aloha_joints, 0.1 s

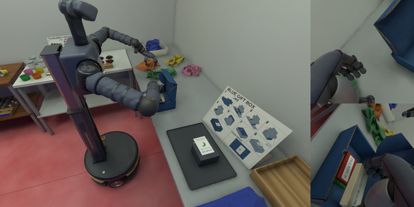R joints 77 44 -105 115 44 -32 2, 487 -60 120, 41 -2 -91, 12 99 4, 82, tips 15 -1 125, 21 99 126, 4 94 125, -13 93 122, -27 91 108. L joints 79 75 -89 124 55 -47 42, 499 258 220, 9 -5 -99, -94 34 -10, 45, tips 15 -17 124, 21 -77 126, 4 -77 126, -12 -78 122, -27 -80 109. Torso joints 741. Base. Camera 217 -945 867, 19 73 -66, 96 -27 -2
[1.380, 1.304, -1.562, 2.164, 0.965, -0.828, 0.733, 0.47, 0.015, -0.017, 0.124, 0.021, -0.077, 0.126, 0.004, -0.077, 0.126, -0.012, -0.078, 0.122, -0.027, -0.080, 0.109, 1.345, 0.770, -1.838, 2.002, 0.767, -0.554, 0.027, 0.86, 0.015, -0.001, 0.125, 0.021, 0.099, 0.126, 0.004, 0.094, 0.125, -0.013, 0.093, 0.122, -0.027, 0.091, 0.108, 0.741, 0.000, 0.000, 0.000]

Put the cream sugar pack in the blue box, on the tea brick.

[1.381, 1.305, -1.561, 2.164, 0.967, -0.827, 0.732, 0.47, 0.015, -0.017, 0.124, 0.021, -0.077, 0.126, 0.004, -0.077, 0.125, -0.012, -0.077, 0.122, -0.028, -0.079, 0.109, 1.365, 0.600, -1.862, 1.871, 0.854, -0.532, -0.048, 0.70, 0.016, 0.019, 0.126, 0.019, 0.084, 0.128, 0.004, 0.091, 0.125, -0.013, 0.094, 0.122, -0.027, 0.095, 0.107, 0.741, 0.000, 0.000, 0.000]
